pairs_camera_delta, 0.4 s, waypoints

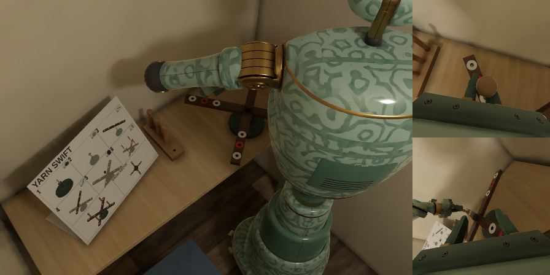R 340 -134 1470, -75 -36 55, 58 5 82, 62. L -5 -183 1518, -36 17 92, 75 -54 39, 17. Base. Camera 1261, 0 -60 -80

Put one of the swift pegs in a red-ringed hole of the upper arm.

R: position x=+0 y=+0 z=+0 | L: position x=-6 y=+6 z=+17 rotation rx=+0.1 ry=+0.0 rz=+0.0 grip=-17 | base forward=+0 left=+0 turn_left=+0.0
